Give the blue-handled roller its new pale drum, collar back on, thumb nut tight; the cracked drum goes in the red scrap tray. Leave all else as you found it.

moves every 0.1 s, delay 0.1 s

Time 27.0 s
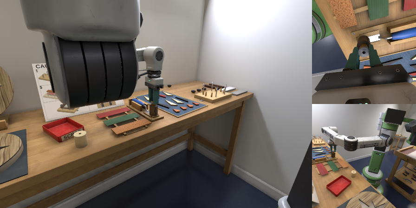C520 R498571444500600500436500577028e432516394

R500500500500445500500
R500500499500445500500e500501500
R500500499500445500500
R500500499500445500500
R501500500500445500500e501503500
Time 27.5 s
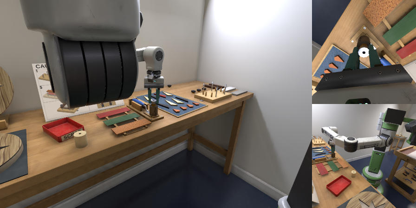C520 R498571444500600500400500495028e432518394

R501500500500445500500
R501500500500445500500
R500499499500445500500e500506499
R500500499500445499500
R500500500500445500500
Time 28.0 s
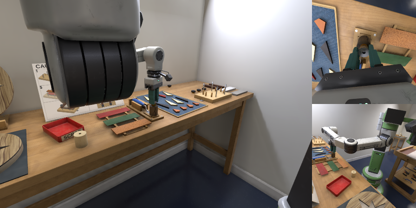C520 R498570444500600500460500408028e433521394

R501499500500447500500e502505500
R501499500500454500500
R500500500501464500510
R500500500501479500500
hold
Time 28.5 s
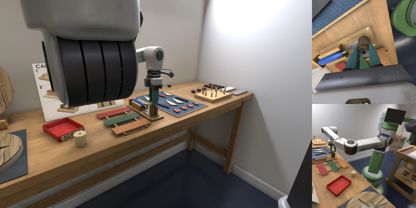C520 R498570444500600500545500411028e434524393

hold
hold
hold
R500499500500500500500
hold
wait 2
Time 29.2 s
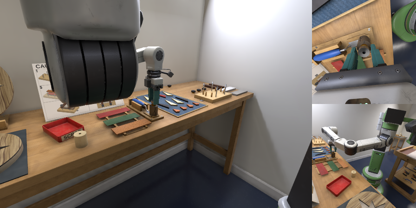C520 R498570444500600500551500414038e434525393

R500500499500514500500e498495500
R500500499500529500500
R500500500500541500500
R501500500500550500500e500495501
R501499500500554500500
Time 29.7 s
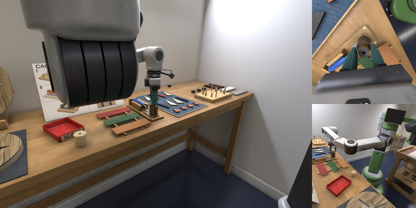C520 R498571444500600500507500400038e433523393

R500499500500555500500e499492501
R499500500500555500500
R500500500500555500500
R501500499500555500500e500494501
R501500500500555500500
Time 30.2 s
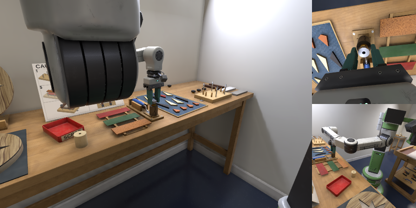C520 R498570444500600500419500442038e432520394

R499499500500555501500
R500500500500555500500e500494501
R500499500500555500500
R500500500500555500500
R500500500500555500500e501496501
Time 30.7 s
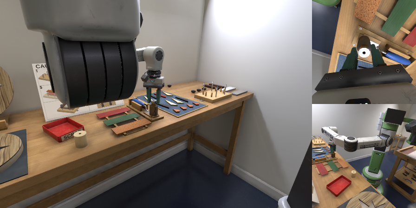C520 R498570444500600500407500538038e432517394

R500500500500555500500
R500499500500555500500
R500500500500555500500e499495500
R501499500501555500500
R500499500501555500500
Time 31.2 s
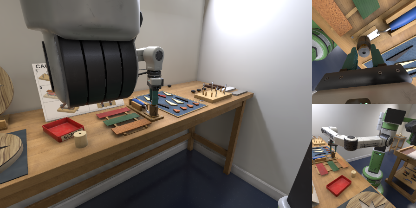C520 R498570444500600500483500599038e432515394

R500500500500555500500e501497501
R500500500500555501500
R500499500500555500500
R500500499500555500500e498497499
R500500499500555500500
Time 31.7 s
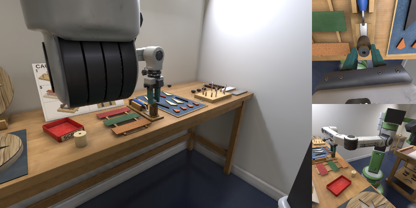C520 R498570444500600500575500566038e432514394

R500499500500555500500
R500500500500555500500e500498500
R500500500500553500500
R501500500500546500500
R500500500500536500500e501497501
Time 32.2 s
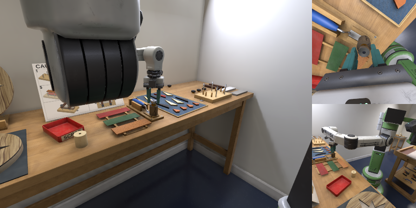C520 R498570444500600500598500482038e432513394

R500499500500520500500
R500499500500507500500
hold
R500500500500500500462
hold
hold
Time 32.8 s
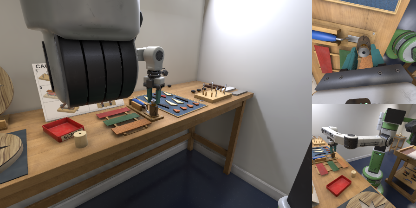C520 R498570444500600500587500450038e432512394

hold
hold
hold
R500500499500497500500
R500500499500486500500
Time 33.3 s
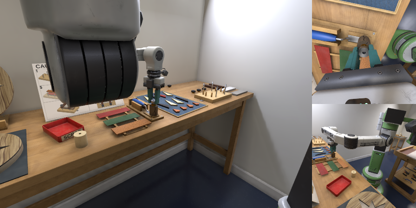C520 R498570444500600500587500450028e432512394

R500500500500473500500
R500500500500460500500e500500500
R500500500500450500500
R500499500500446500500
R500499500500445500500e500501500
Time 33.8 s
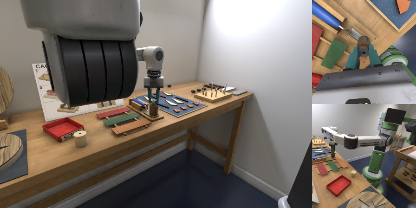C520 R498570444500600500600500504028e432513394

R501500500500445500500
R500499500500445500500
R500499500500445500500e500501500
R500499499500445500500
R500499499500445500500
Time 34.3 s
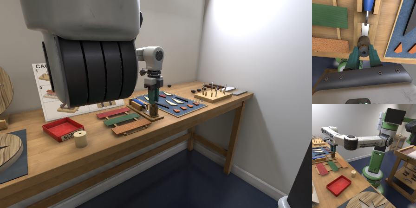C520 R498570444500600500549500587028e432514394

R500499500500445500500e499502499
R501499500500445500500
R501499500500444500500e502501501
R500499500500445500500
R500499500500445500500e500501500
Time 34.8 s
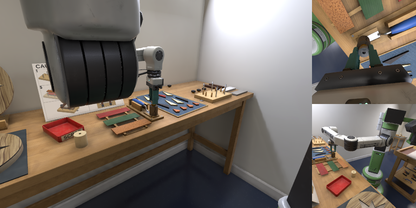C520 R498570444500600500452500588028e432516394

R500499500500445500500
R500499500500445500500
R500499499500445500500e501504500
R500499499500445500500
R500499500500445500500e501504500
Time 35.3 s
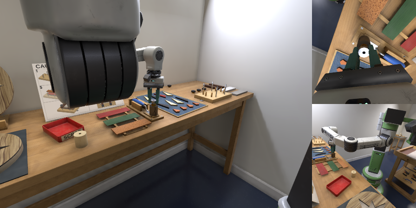C520 R498570444500600500400500506028e432518394

R501499500500445500500
R501499500500445500500e499502499
R500499500500445500500
R500499500500444500500
R500499500500444500500e500505499
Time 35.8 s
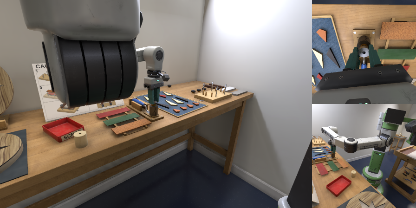C520 R498570444500600500442500419028e433520394

R500499499500445500500
R500499499500447500500
R500499499500454500500e500505499
R501499500500464500510
R501499500500480500500
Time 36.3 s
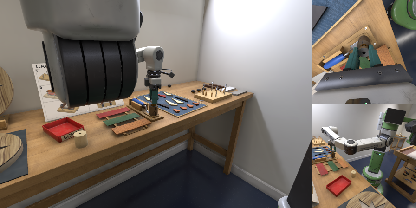C520 R498570444500600500534500406028e433523393

R500499500500493500500
hold
hold
hold
hold
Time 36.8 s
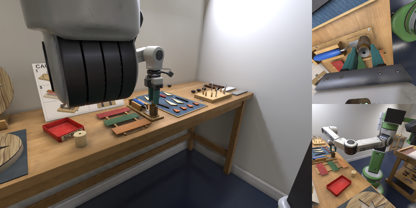C520 R498570444500600500550500414038e434524393

hold
R500500500500513500500
R500500500500528500500e498494500
R500500500500542500500
R500500500500550500500
R501500500500554500500e498493500
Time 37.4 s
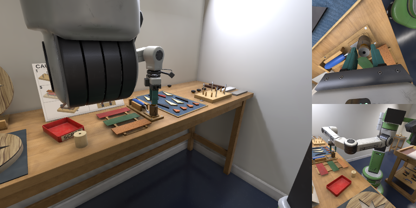C520 R498570444500600500516500401038e433522394

R501499500500555500500
R500499500500555500500
R500500499500555500500e499496500
R500500499500555500500
R500500500500555500500e500494501
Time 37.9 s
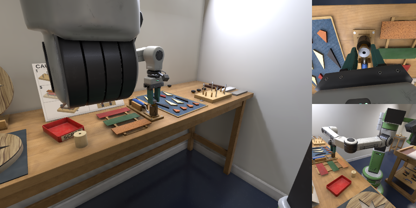C520 R498570444500600500425500434038e432519394

R500500500500555500500
R500499500500555500500
R500500500500555500500e499495500
R501500500500555500500
R500499500500555500500
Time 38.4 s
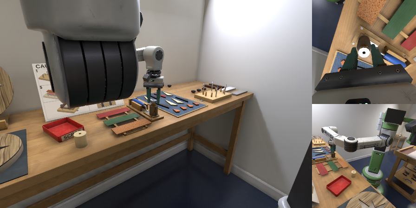C520 R498570444500600500404500528038e432517394

R500499500500555500500e499494500
R500499500501555500500
R500500500501555500500
R500500500500555501500e500498500
R500500500500555501500
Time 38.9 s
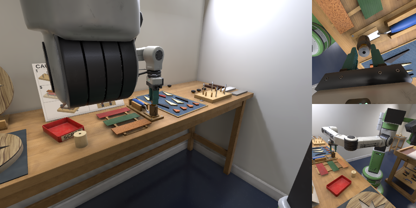C520 R498570444501600500473500596038e432515394

R501499500500555500500e501495501
R500500500500555500500
R500499500500555500500
R500500499500555500500e498497499
R500500500500555500500
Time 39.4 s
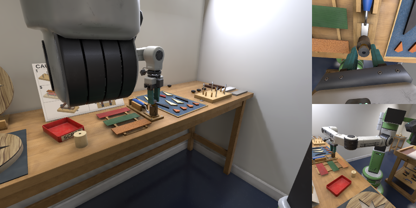C520 R498570444500600500568500573038e432514394

R500500500500555500500
R501500500500555500500e501497501
R500499500500553500500
R500499500500546500500
R500499500500536500500
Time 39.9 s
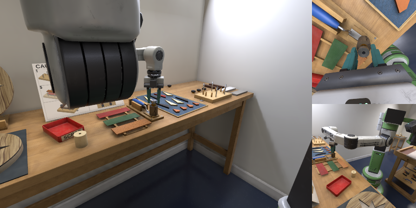C520 R498570444500600500598500482038e432512394

R500500500500520500500
R500500500500507500500e500498500
hold
R500500500500500500462
R500500499
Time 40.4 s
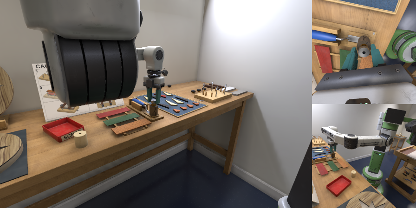C520 R498570444500600500587500450038e432512394

hold
hold
hold
hold
hold
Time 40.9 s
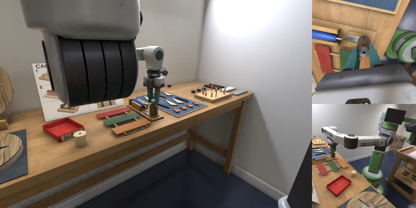C520 R498570444500600500587500450029e432512394

hold
R500500500500498500500
R500500500500487500500
R500500500500473500500
R500500500500460500500e500500500
R500500500500451500500
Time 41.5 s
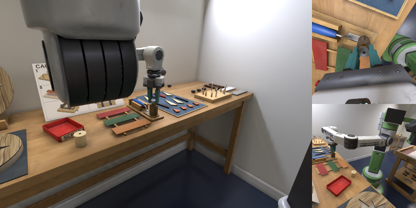C520 R498570444500600500595500468028e432513394

R500500500500447500500e500501500
R500500500500446500500
R500500500500446500500e500501500
R500500500500446500500
R500500500500446500500e500502500
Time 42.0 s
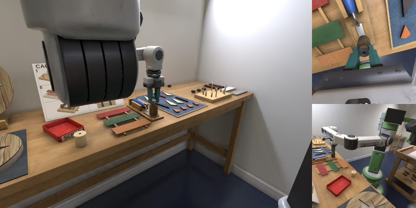C520 R498570444500600500586500550028e432513394

R500500500500446500500
R500500500500446500500e500501500
R500500500500446500500
R500500500500446500500
R500500500500446500500e502502501
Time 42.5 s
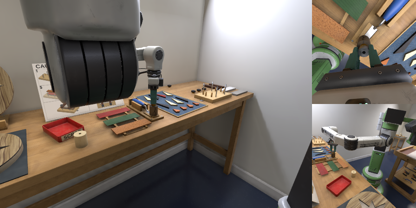C520 R498570444500600500495500600028e432515394

R500500500500446500500
R500500499500446500500e500501500
R500500499500446500500
R500500500500446500500
R501500500500446500500e501504500
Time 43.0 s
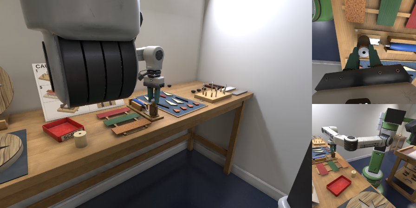C520 R498570444500600500414500550028e432516394

R501500500500448500500
R500500499500455500500e500501500
R500499499500465500500
R500498500500480500500
R501497500
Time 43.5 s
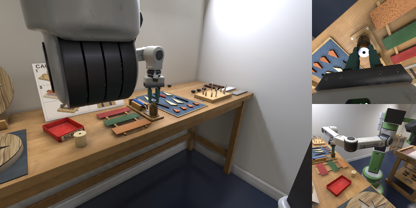C520 R497570444500600500405500468028e432518394

R501495500
R500494500
hold
hold
R500499500
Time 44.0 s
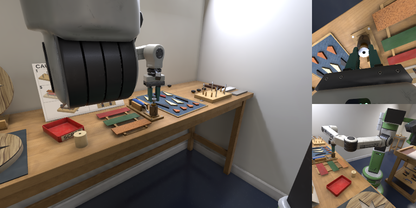C520 R498568444500600500407500462028e432517394

hold
R500498500
R500494500
R500488500
R501482500500502500500
R501479502500504500500
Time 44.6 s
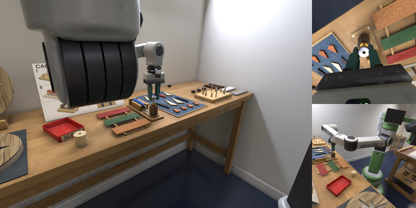C520 R498564444500600500407500462028e432516394

R502484504500508500500
R503490506500512500500
R504497507500516500500e507494504
R504501508500518500500e506497503
R504504508500518500500e506499503
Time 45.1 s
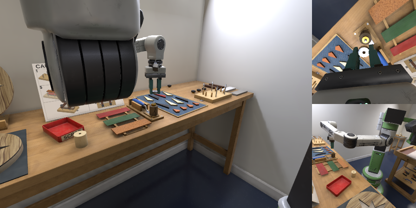C520 R499559447500600500402500483028e435511396

R504504509500518500500e508500504
R504503509501518500500e506499503
R504503509501518500500
R504503508500518500500
R504502509500519500500
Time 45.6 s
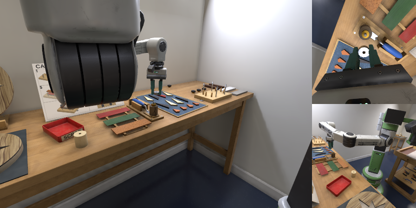C520 R501561452500600500401500516028e439511397

R504503509500519500500
R504503509500518500500
R504503508500518500500
R505503508501518500500
R504503509501518500500e509498504
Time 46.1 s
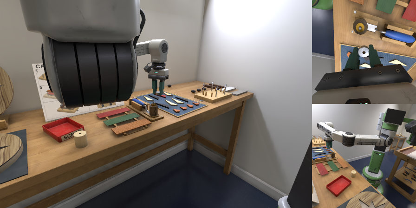C520 R504563456500600500413500549028e443512399

R504503509500518500500e510497504
R504504508500518500500e510499504
R504506507500517500500e508500503
R503511506500514500500e506503502
R503517505500510500500e507509502
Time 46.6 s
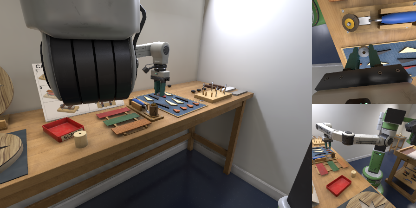C520 R506566461500600500433500574028e448511401

R501524503501505500500e504514501
R501530501501502500500e501516499
R500532500
R500529500
R500522500
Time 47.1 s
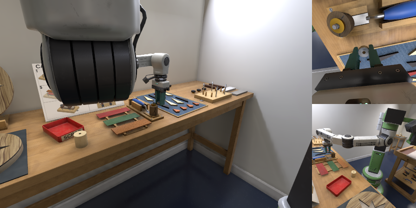C520 R506580462500600501438500579028e450518401

R500514500
R500506500
hold
hold
hold
R500503500
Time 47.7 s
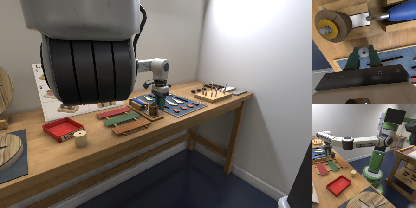C520 R506585462500600501438500579028e450522400

R501507500
R501511500499501500500
R500512500
R500510500500500500500
R501507499500500500514
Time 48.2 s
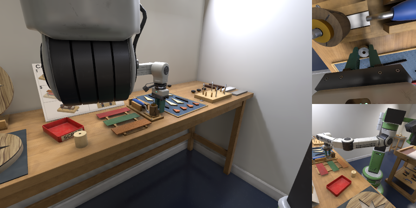C520 R506590462500600500439500579028e451525400

hold
hold
R500501500500500500500
hold
hold
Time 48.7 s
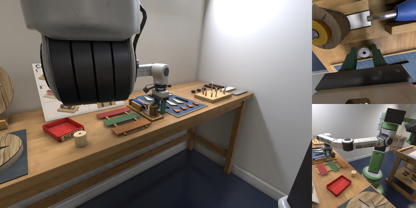C520 R506592462500600500439500579042e452526400

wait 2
R500497500
R500494500
R500489500
R500483499e497489501
R500474497e494482501
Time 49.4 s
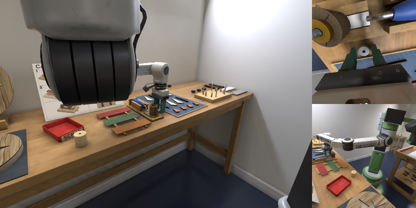C520 R506589462500600500439500579042e451525400

R498466495e491480500
R495461490
R492460483
R488467474
R484478468
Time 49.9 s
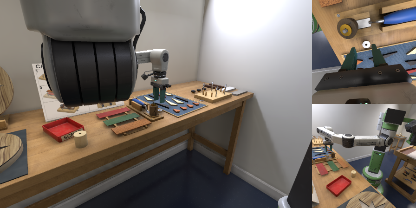C520 R504571458500600500439500579042e445515400

R485495469
R489511475
R494518486e487508492
R498516495
R500511499
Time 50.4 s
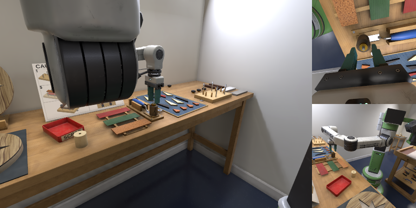C520 R498570444500600500439500579042e432516394

R500508500
hold
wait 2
R500500500500500500460
R500500500500500500460
R500500500500500500460
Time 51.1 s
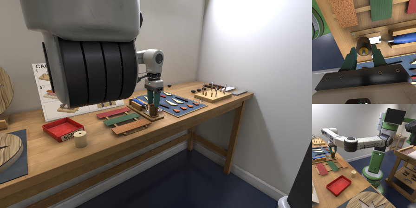C520 R498574444500600500439500579042e432518394

hold
R501500500500500500465
hold
hold
hold
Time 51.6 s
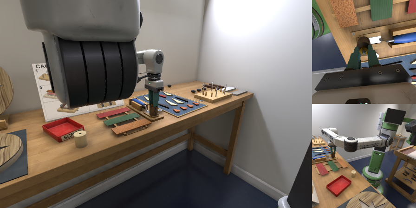C520 R498574444500600500439500579023e432518394

R500497500
R500493500
R500486500
R500477500
R500473503
R500475508
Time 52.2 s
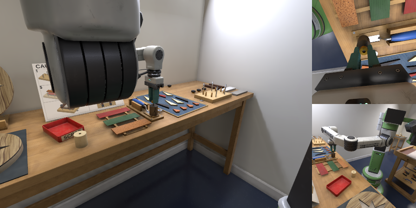C520 R498568444500600500439500579023e432515394

R499483518
R498492530
R498502540e526494513
R498509547e532497514
R498515546e533500512
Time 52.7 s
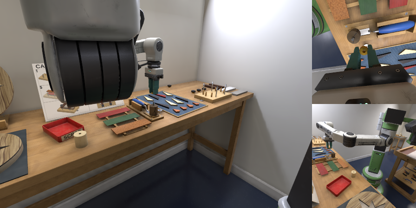C520 R497561457500600499439501579023e440510398

R498520538
R498523526
R499531514
R499534506
R500534502
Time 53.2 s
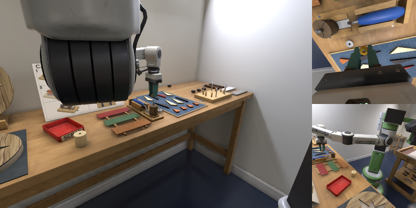C520 R497573473500600499439501579023e454514403

R500528500
R500520500
R500510500
R500504500
hold
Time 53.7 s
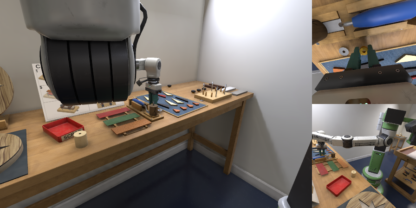C520 R497585474500600500439500579023e456521402

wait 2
R500500500
R500502500
R500505499
R500508499
R500509500
